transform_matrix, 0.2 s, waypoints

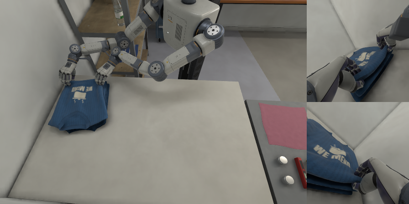R 801 -264 863, 45 24 -86, 64 58 50, 19, tips 15 28 125, 21 62 126, 4 63 126, -12 65 122, -28 65 109. L 636 -157 862, 52 -1 -85, -79 -38 -48, 22, tips 15 -28 125, 21 -65 125, 4 -65 125, -13 -63 122, -27 -69 109. Base. Camera 746 607 1641, -31 -44 -84, -79 61 -2
right matrix: -0.621 0.643 0.447 0.801 0.777 0.580 0.245 -0.264 -0.102 0.500 -0.860 0.863; gripper: 0.019; thumb: 0.015 0.028 0.125; index: 0.021 0.062 0.126; middle: 0.004 0.063 0.126; ring: -0.012 0.065 0.122; little: -0.028 0.065 0.109
left matrix: 0.324 -0.791 0.519 0.636 -0.923 -0.385 -0.011 -0.157 0.208 -0.475 -0.855 0.862; gripper: 0.022; thumb: 0.015 -0.028 0.125; index: 0.021 -0.065 0.125; middle: 0.004 -0.065 0.125; ring: -0.013 -0.063 0.122; little: -0.027 -0.069 0.109
base: 0.000 0.000 0.000

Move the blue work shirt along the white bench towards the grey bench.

right matrix: -0.623 0.655 0.429 0.798 0.776 0.587 0.231 -0.267 -0.101 0.477 -0.873 0.861; gripper: 0.000; thumb: 0.015 0.037 0.125; index: 0.021 0.051 0.125; middle: 0.004 0.054 0.126; ring: -0.012 0.057 0.122; little: -0.028 0.057 0.109
left matrix: 0.337 -0.799 0.499 0.635 -0.918 -0.395 -0.013 -0.159 0.208 -0.454 -0.867 0.860; gripper: 0.000; thumb: 0.015 -0.036 0.125; index: 0.021 -0.057 0.125; middle: 0.004 -0.057 0.125; ring: -0.013 -0.054 0.122; little: -0.028 -0.060 0.109
base: 0.000 0.000 -0.001
